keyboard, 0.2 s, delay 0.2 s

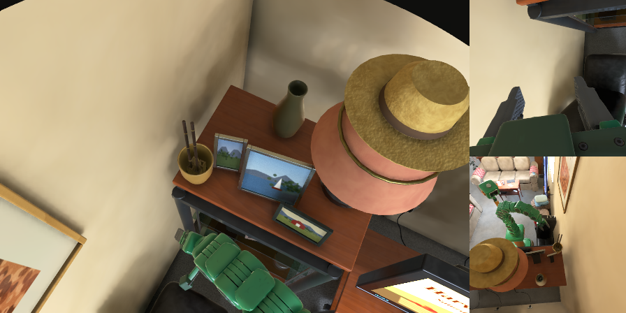R -69 1034 204, -34 87 36, 86 44 -26, 68. Camera 1193, 4 92 40, 100 -4 0

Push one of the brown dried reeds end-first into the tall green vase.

> d9 r35 w26 i10 q6 l2 x13
